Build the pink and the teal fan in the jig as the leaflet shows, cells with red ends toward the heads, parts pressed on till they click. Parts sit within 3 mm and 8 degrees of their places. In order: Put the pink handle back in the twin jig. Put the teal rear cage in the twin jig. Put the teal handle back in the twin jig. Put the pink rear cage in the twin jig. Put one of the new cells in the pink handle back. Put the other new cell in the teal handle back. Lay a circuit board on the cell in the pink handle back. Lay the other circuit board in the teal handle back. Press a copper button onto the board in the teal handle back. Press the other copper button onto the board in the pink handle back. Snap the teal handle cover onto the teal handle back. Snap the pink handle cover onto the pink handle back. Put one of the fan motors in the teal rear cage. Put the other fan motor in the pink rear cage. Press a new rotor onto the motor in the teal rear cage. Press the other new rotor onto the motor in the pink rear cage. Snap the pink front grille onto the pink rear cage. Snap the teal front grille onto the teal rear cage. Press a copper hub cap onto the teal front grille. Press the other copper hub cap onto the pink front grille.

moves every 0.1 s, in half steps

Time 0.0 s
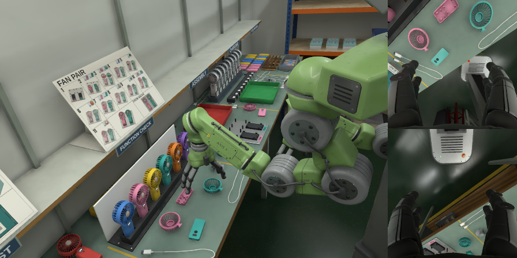C531 R585679480500600500410500456126t518426647i518574647m482574647r482426647e652641450 L496672453500600500590500545126t518574647i518426647m482426647r482574647e555636413

R502500499 L502498499
R502504499 L502504499
R502518499e500520500 L502518499e500520500
R502536499e500536500 L502536499e500536500
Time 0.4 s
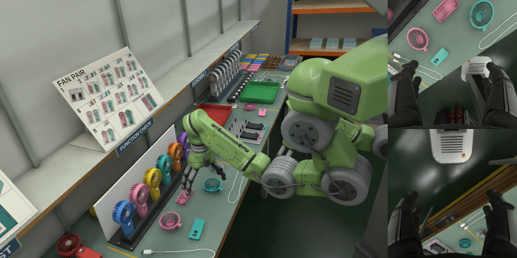C531 R585682480500600500410500456126t518426647i518574647m482574647r482426647e652643450 L496674453500600500590500545126t518574647i518426647m482426647r482574647e555638413

R502546499e500546500 L502544499e500546500
R500540500e500542500 L502540500e500542500
R500528500e500532500 L500528500e500532500
R502512499
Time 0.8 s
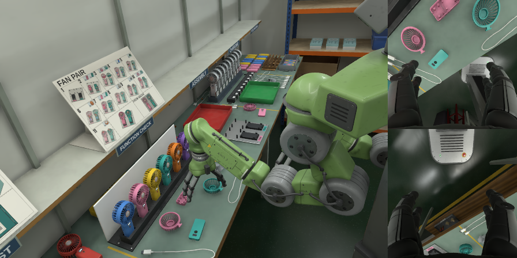C531 R585689480500600500410500456126t518426647i518574647m482574647r482426647e652651450 L496682453500600500590500545126t518574647i518426647m482426647r482574647e555646413

hold
hold
hold
L502500499
Rt500504500i500496500m500496500r500504500 L502500500500504500500t500496500i500504500m500504500r500496500
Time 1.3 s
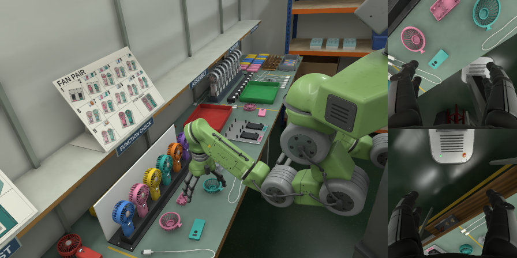C531 R585689480500600500410500456126t518426647i518574647m482574647r482426647e652652450 L496682453500600500590500545126t518574647i518426647m482426647r482574647e555647413

Rt500509500i500491500m500491500r500509500 L497504505500516500500t500490500i500510500m500510500r500490500
Rt500512500i500488500m500488500r500511500 L491510514500534500500t500491501i500505501m500505501r500495501
Rt500510500i500489500m500489500r500511500 L481520526500560500500t500482504i500527505m500527505r500473505
Rt500507500i500489500m500489500r500511500 L472526539500584500500t500501500i500502500m500502500r500498500
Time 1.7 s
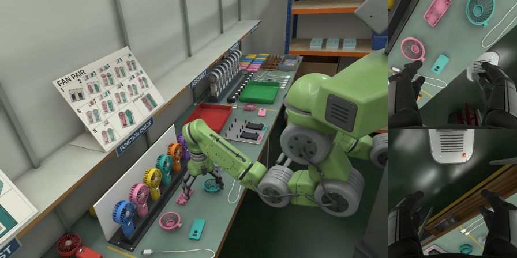C531 R586689480500600500410500456107t518438647i518562647m482562647r482438647e652652450 L494684456500600500598500522110t518562648i518436648m482436648r482564648e552649415

Rt500505500i500496500m500496500r500504500 L466530548500602502500t500502498i500500498m500500498r500500498e464522533
Rt500505500i500496500m500496500r500504500 L463534551501612502500t500505497i500493496m500493496r500507496e464510533
Rt500499500i500497500m500497500r500503500 L463536553502616500500t500498499i500497499m500497499r500503499e466504533
Rt500513501i500471499m500471499r500529499 L463534553502616500500t500476501i500534500m500534500r500466500
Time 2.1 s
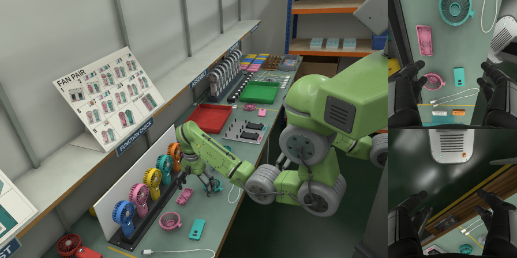C531 R585689480500600500410500456095t518444647i518555647m482555647r482444647e652652450 L486691467501600499586499449109t518563647i518438647m482438647r482562647e544652422

Rt500499500i500499500m500499500r500501500 L463534553501618502500t500499500i500500499m500500499r500500499
Rt500508500i500491500m500491500r500509500 L463536553501618502500i500495498m500495498r500505498
Rt500496499i500513499m500513499r500487499 L463538553501616502500
L463538551502612500500
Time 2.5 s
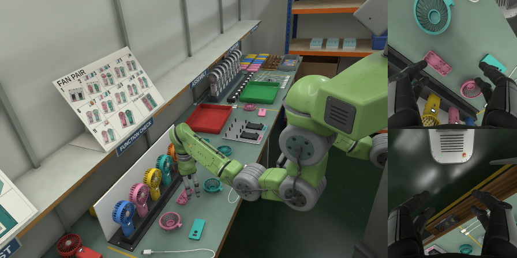C531 R585689480500600500410500456080t518449647i518546647m482546647r482454647e652652450 L478699478500600499520499402103t518561647i518441647m482441647r482559647e535656431

L468540548502604500500i500497500m500497500r500503500
L474542539501586502500
L484540523501556502500
L493534511501528502500
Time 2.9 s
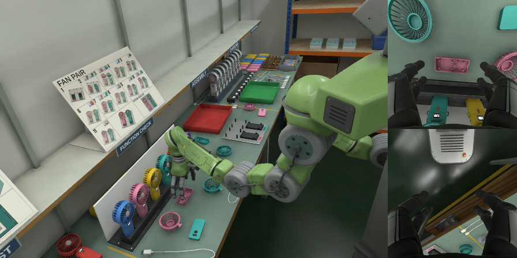C531 R585689480500600500410500456091t518446647i518553646m482553646r482446646e652652450 L472708486500600499461500408108t518562647i518438647m482438647r482562647e529659437

L500518502501510502500
hold
hold
hold
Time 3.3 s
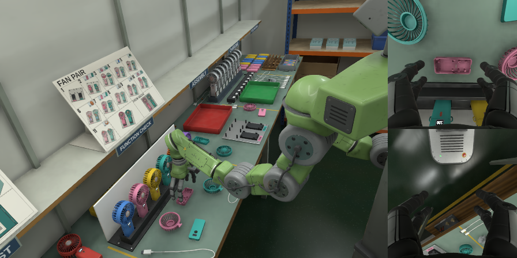C531 R585689480500600500410500456091t518446647i518553646m482553646r482446646e652652450 L472710487500600500457500410108t518562647i518438647m482438647r482562647e530660437

hold
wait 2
R504498499 L505498497
hold
hold
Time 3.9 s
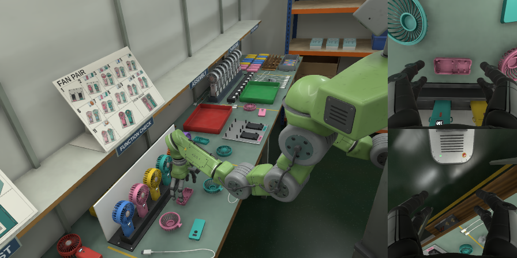C531 R586689480500600500410500456091t518446647i518553646m482553646r482446646e652652450 L472710486499600500457500410108t518562647i518438647m482438647r482562647e530660436

hold
L500508500
L498520501
L498530500500500498500
L498532500
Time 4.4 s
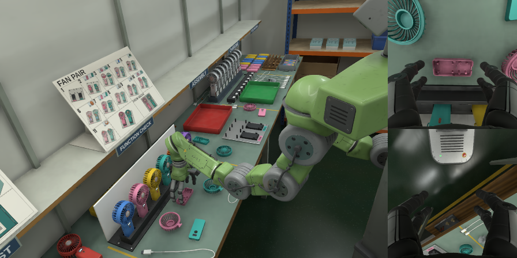C531 R586689480500600500410500456091t518446647i518553646m482553646r482446646e652652450 L472713487500600500457500410108t518562647i518438647m482438647r482562647e529661437

L500528500500500500500
L502522500
L502512499
hold
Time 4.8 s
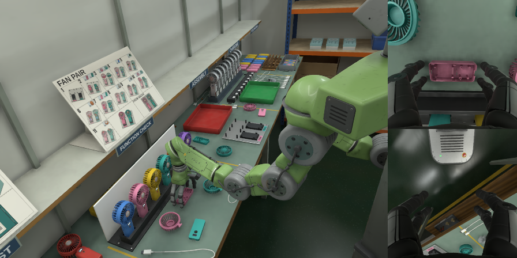C531 R586689480500600500410500456091t518446647i518553646m482553646r482446646e652652450 L471719487501600500457500410108t518562647i518438647m482438647r482562647e529662437

hold
Lt500495500i500503500m500503500r500497500
Lt500490500i500508500m500508500r500492500
Lt500487500i500512500m500512500r500488500
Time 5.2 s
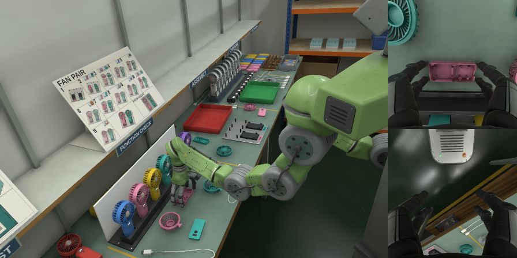C531 R586689480500600500410500456091t518446647i518553646m482553646r482446646e652652450 L471719487500600500457500410096t518555647i518443647m482443647r482557647e529662436

Lt500491500i500511500m500511500r500489500
Lt500499500i500501500m500501500r500495500
Lt500500501i500510501m500510501r500490501
Lt500484500i500533497m500533497r500468497
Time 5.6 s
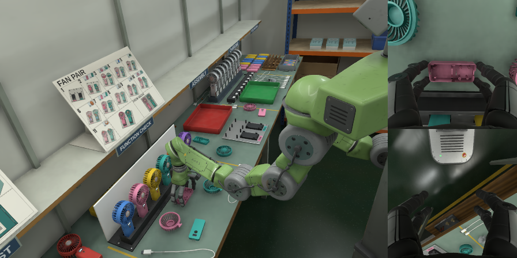C531 R586689480500600500410500456091t518446647i518553646m482553646r482446646e652652450 L471719487500600500457500410091t518553647i518447647m482447647r482553647e529662436

Lt500468497i500553489m500553489r500449489
Lt500462494i500556485m500556485r500442484
hold
Li500554486m500554486
hold
Lt500465495i500553487m500553487r500444486
L502496500t500469497i500548490m500548490r500449489
L502486500t500471497i500545491m500545491r500451490
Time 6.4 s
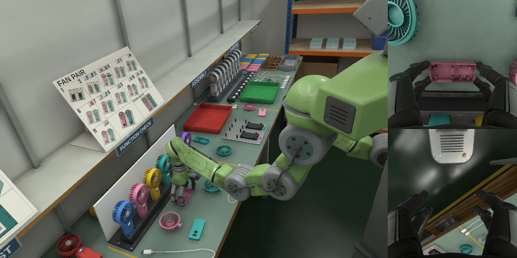C531 R586689480500600500410500456091t518446647i518553646m482553646r482446646e652652450 L471719487500600500457500410087t518552647i518449647m482449647r482552646e529662436

L503472497t500473498i500543492m500543492r500453491
L509460479t500474498i500542493m500542493r500454492
L518456459i500541493m500541493r500455492
L531458431
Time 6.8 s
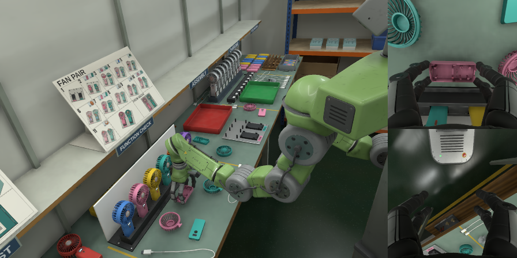C531 R586689480500600500410500456091t518446647i518553646m482553646r482446646e652652450 L472713483500600500457500410087t518552647i518449647m482449647r482552647e531662434

L539460411
L540464407t500472498i500543493m500543493r500454492
L534468418i500543492m500543492r500453491
L524478440499500498500
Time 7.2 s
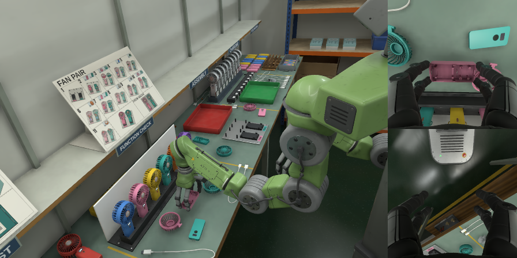C531 R586689480500600500410500456091t518446647i518553646m482553646r482446646e652652450 L480705466500600501457500410087t518552647i518449647m482449647r482553646e541664423

L517486463t500471498i500544492m500544492r500452491e519490480
R500500500 L510494482e509490490
Le503494497
hold
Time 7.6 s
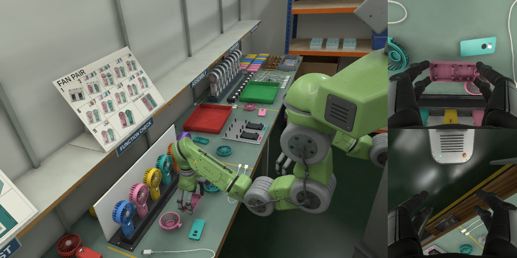C531 R585689480500600500410500456091t518446647i518553646m482553646r482446646e652652450 L482704461501600500457500410087t518552647i518449647m482449647r482552647e543663420

Lt500470497i500545491m500545491r500451490
B501500501
B507496510
B518490525
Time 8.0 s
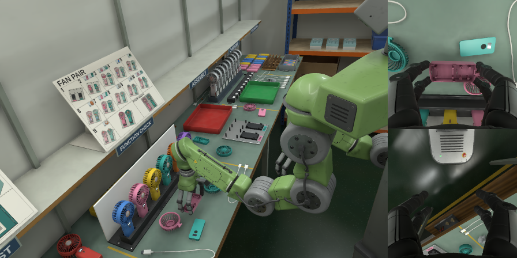C531 R585689480500600500411500455091t518446647i518553646m482553646r482446646e652652451 L481704460501600500458500409087t518552647i518449647m482449647r482552646e543663420

B531484544
B541480558
B548477567
B549476568
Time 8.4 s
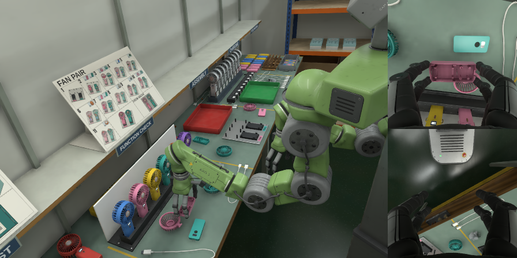C531 R577689489500600500417500444091t518446647i518553646m482553646r482446646e645652472 L476703456500600500469500405087t518552647i518449647m482449647r482552646e542663426

L498500500 B546477564
B538481554
B527487539
B514493520
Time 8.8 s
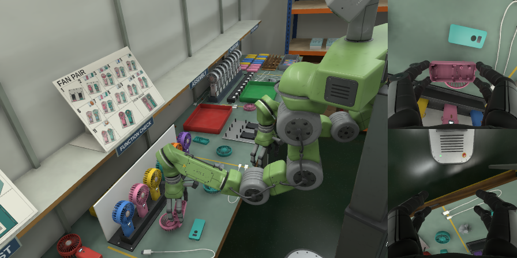C531 R561690502500600500429500430091t518446647i518553646m482553646r482446646e634651493 L468704452501600500487500401087t518552647i518449647m482449647r482552646e540663431

hold
hold
hold
hold
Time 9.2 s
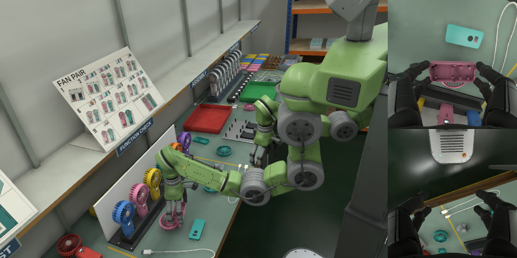C531 R561689501500600500429500429091t518446647i518553646m482553646r482446646e633652494 L469703450500600501488501401087t518552647i518449647m482449647r482552646e539663431

hold
hold
hold
hold
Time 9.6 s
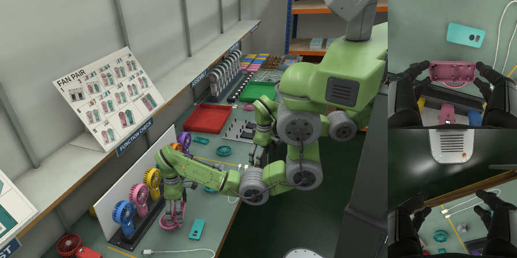C531 R560689502500600500429500429091t518446647i518553646m482553646r482446646e633652494 L468704451501600500488500401087t518552647i518449647m482449647r482552646e539663431

hold
hold
R486504499
R464508498500498500500
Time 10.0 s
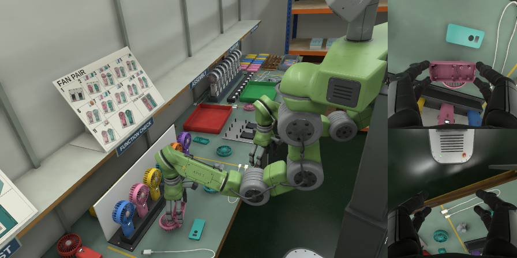C531 R560690501500600500429500429091t518446647i518553646m482553646r482446646e632652494 L468704450501600500488500401087t518552647i518449647m482449647r482552646e539663431

R432516494500496500500
R403522492500496500500e408504505
R380528488500494502500e390502503 Le500498500
R365532487500494502500
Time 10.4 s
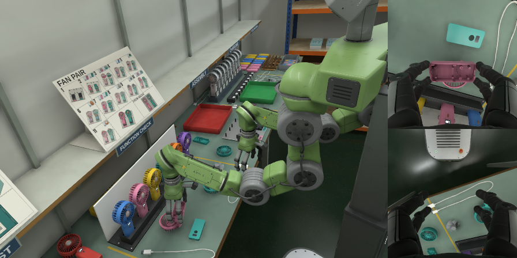C531 R545693500501600500431501428091t518446647i518553646m482553646r482446646e614652495 L468704451501600500488500401087t518552647i518449647m482449647r482552646e539663431

R362532486501494502500
R363530486501494504500
R373536489499494504500
R393540491499496504500
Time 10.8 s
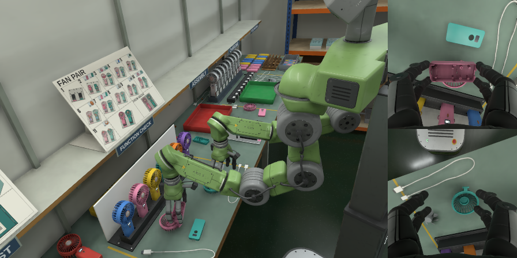C531 R513702497502600500435502424091t518446647i518554646m482554646r482446646e588650495 L468704450500600500488500401087t518552647i518449647m482449647r482552646e539663431

R432540494
R466534496499498506500
R492522498
R502508500
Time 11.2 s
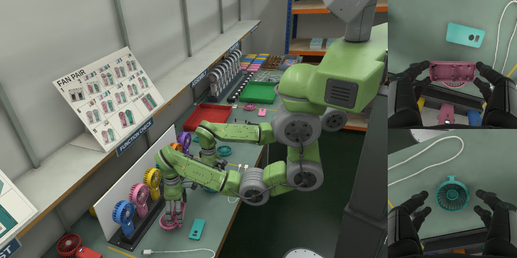C531 R503709496501600500436501423091t518446647i518554646m482554646r482446646e580649495 L468704450501600500488500401087t518552647i518449647m482449647r482552646e540663431

hold
hold
R500514502
R497528505502502500500
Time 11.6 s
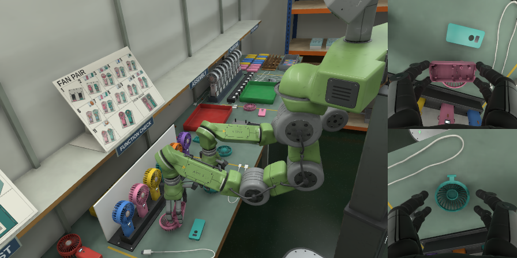C531 R503710496500600500436500423091t518446647i518554646m482554646r482446646e580650495 L468704450501600500488500401087t518552647i518449647m482449647r482552646e539663431

R499536506
R500530502
R504518499
hold
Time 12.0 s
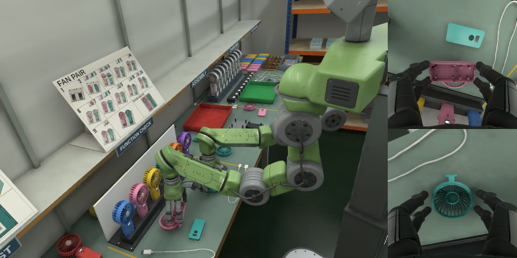C531 R502716497500600501435501424091t518446647i518554646m482554646r482446646e580652495 L468704450501600500488500401087t518552647i518449647m482449647r482552646e539663431

hold
R502500500t500505500i500497500m500497500r500503500
R502500500t500511500i500491500m500491500r500509500
Rt500514500i500487500m500487500r500513500
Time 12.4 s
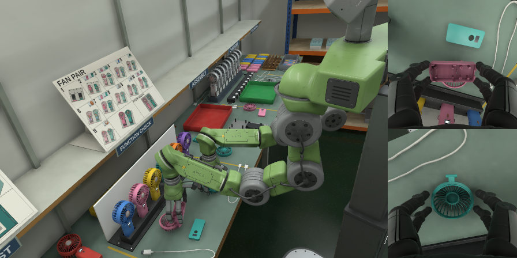C531 R502716497500600501435501424084t518450647i518551646m482551646r482449646e580652495 L468704450501600500488500401087t518552647i518449647m482449647r482552646e539663431

Rt500509500i500488500m500488500r500512500
Rt500496500i500499500m500495500r500505500
Rt500498500i500491500m500492500r500508500
Rt500513498i500473496m500473496r500526496
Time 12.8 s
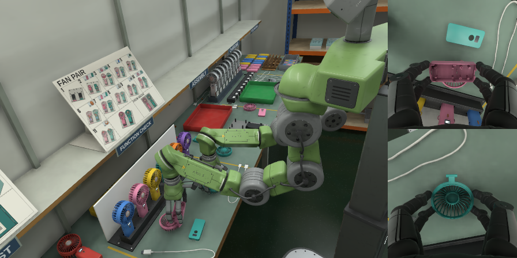C531 R502716497500600501435501424076t518453647i518545647m482544647r482456646e580652495 L468704450501600500488500401087t518552647i518449647m482449647r482552646e539663431

Rt500528495i500456488m500456488r500544488
Rt500532493i500453484m500454484r500550483
Ri500454485m500455485
Rr500548484
Rt499529494i500453485
hold
R504496501
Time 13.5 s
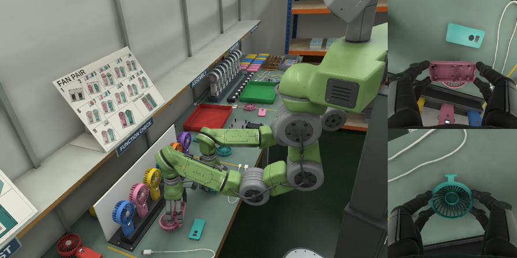C531 R502716497500600501435501424070t519456646i518542646m482540646r482458646e580652495 L468704450501600500488500401087t518552647i518449647m482449647r482552646e539663431

R504486501
R505474505
R519466523
R537464546
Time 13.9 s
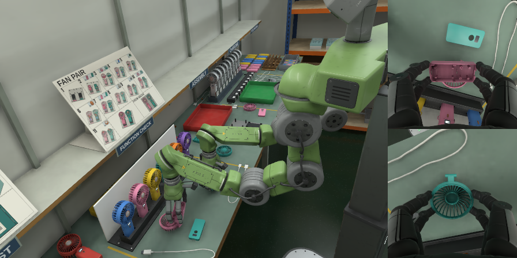C531 R503712499500600501435500424070t519456646i518542646m482540646r482458646e581651496 L468704450501600500488500401087t518552647i518449647m482449647r482552646e539663431

R559466573
R575472593
R584480604
R588482607
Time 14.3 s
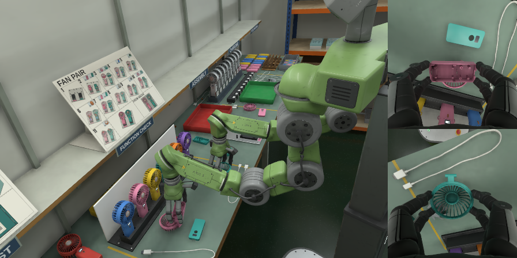C531 R515707513499600500435500424070t519456646i518542646m482540646r482458646e593655502 L468704450501600500488500401087t518552647i518449647m482449647r482552646e539663431

R586484608
R586486608
R586488608
R587488609e545492527
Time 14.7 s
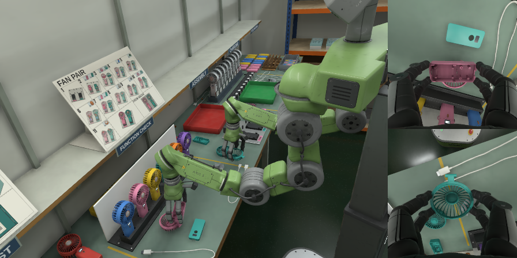C531 R534703538499600500435500424070t519456646i518542646m482540646r482458646e604656508 L468704450501600500488500401087t518552647i518449647m482449647r482552646e539663431

R587488609e539488526 Le500498500
R587488609e534486529 Le500502500
R587488609
R587488609
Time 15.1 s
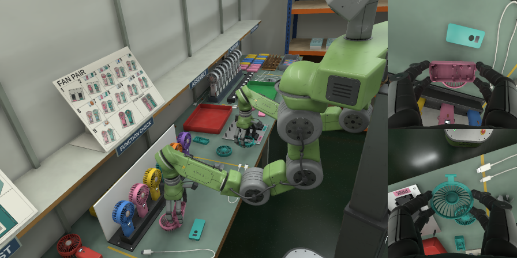C531 R551701560499600500435500424070t519456646i518542646m482540646r482458646e611653514 L468704450501600500488500401087t518552647i518449647m482449647r482552646e539663431

R586488608
R586486608502500500500
R586486608
R586486608
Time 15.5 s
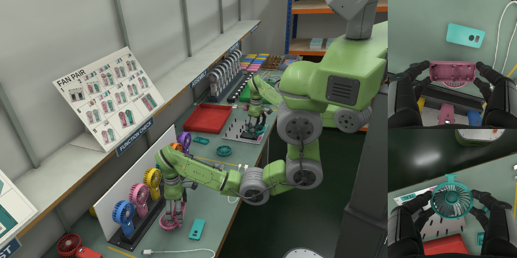C531 R566699580499600500435500424070t519456646i518542646m482540646r482458646e615651522 L468704450501600500488500401087t518552647i518449647m482449647r482552646e539663431

R587486609
R586486608
R586488606
R584486606e516464574 Le498502501
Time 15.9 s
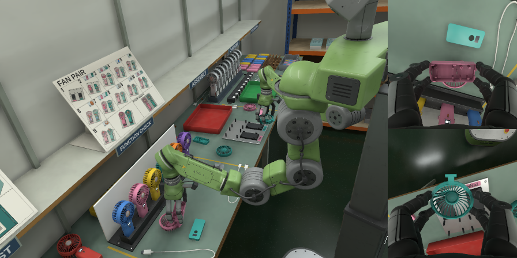C531 R586696605499600500435499424070t519456646i518542646m482540646r482458646e618646535 L468704450501600500488500401087t518552647i518449647m482449647r482552646e539663431

R578486596
R568486586
R549490561
R532494538
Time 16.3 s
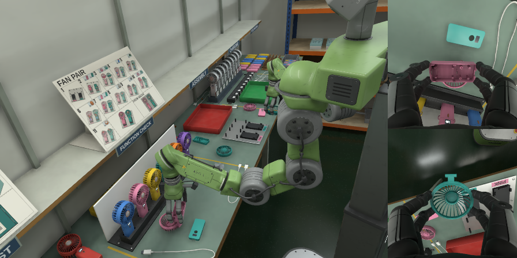C531 R599694622499600500435500424070t519456646i518542646m482540646r482458646e621639548 L468703451501600500488500401087t518552647i518449647m482449647r482552646e539663431

R515496516
hold
hold
hold
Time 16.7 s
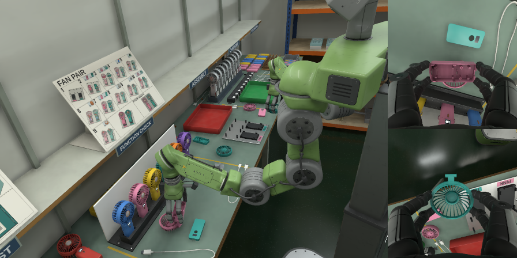C531 R601694624499600501435500424070t519456646i518542646m482540646r482458646e622639550 L468704451501600500488500401087t518552647i518449647m482449647r482552646e539663431

hold
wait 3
R499498498
hold
R500498498
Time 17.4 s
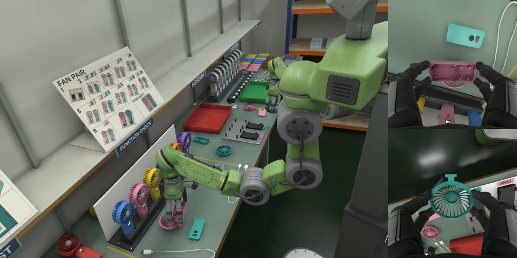C531 R601694624500600501435500424070t519456646i518542646m482540646r482458646e622639550 L468704451501600500488500401087t518552647i518449647m482449647r482552646e539663431

hold
Lt500471497m500545492 B502497500
B506490500
B513478500
B520466501
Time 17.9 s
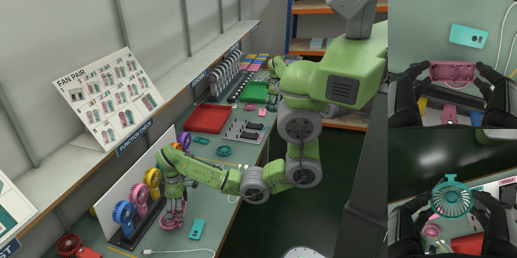C531 R601693626500600501435501424070t519456646i518542646m482540646r482458646e623639554 L469704452501600501488501401087t518552647i518449647m482449647r482552646e540663436

B526456501
B530449501
B533444500
B533442501
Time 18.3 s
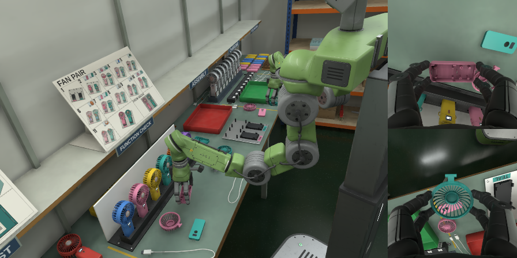C531 R607694652500600501435500424070t519456646i518542646m482540646r482458646e628639577 L475704477501600500488500401087t518552647i518449647m482449647r482552646e546663458

B533443501
R501494494500500500500 B532446501
B529452500
B524460500
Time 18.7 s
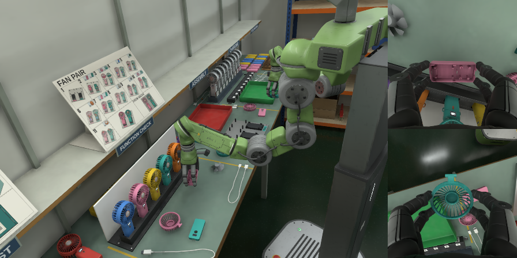C531 R614694677499600500435500424070t519456646i518542646m482540646r482458646e635639602 L482703502500600500489500401087t518552647i518449647m482449647r482552646e553663483

R499498494 B517470500
B511481500
B504492500
hold
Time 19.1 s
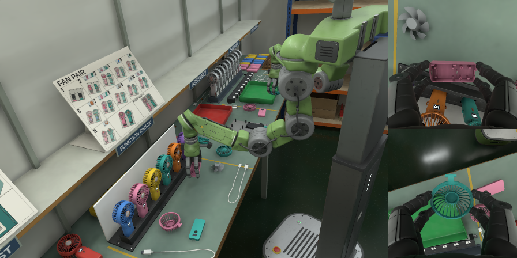C531 R616694687499600500435500424070t519456646i518542646m482540646r482458646e637639611 L484703513500600500489500401087t518552647i518449647m482449647r482552646e555663493

hold
hold
hold
hold
